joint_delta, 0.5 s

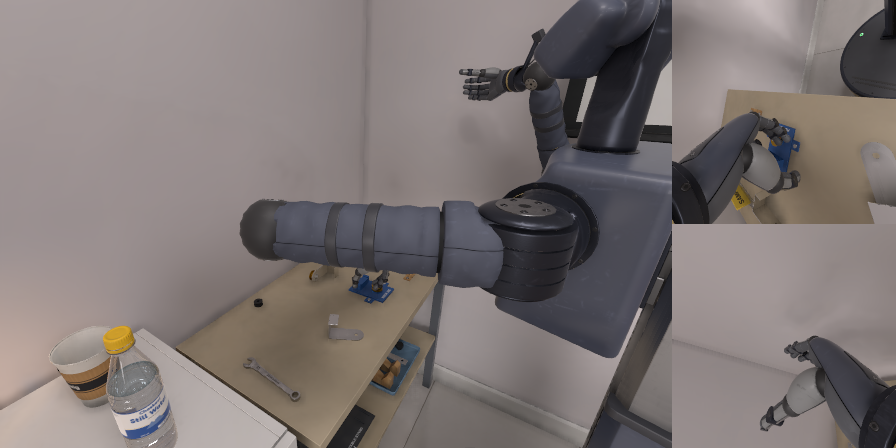R joints 57 61 2 128 38 -96 138, 495 -406 612, 95 30 6, 31 -91 -26, 96, tips 15 -12 123, 21 106 124, 4 106 125, -13 107 122, -28 104 102. L joints 88 34 -109 106 88 -42 -49, 473 44 89, 36 8 -93, 36 90 22, 47, tips 15 -14 125, 24 -75 126, 6 -78 125, -10 -40 66, -21 -38 59. Torso joints 698. Base. Camera -45 624 603, 68 -62 -39, -67 -74 -1

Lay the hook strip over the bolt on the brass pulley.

R486500506505497504502500 L562565456562562319289483t500491500i500507500m500509500r500500500l501500499 T504 B500500500
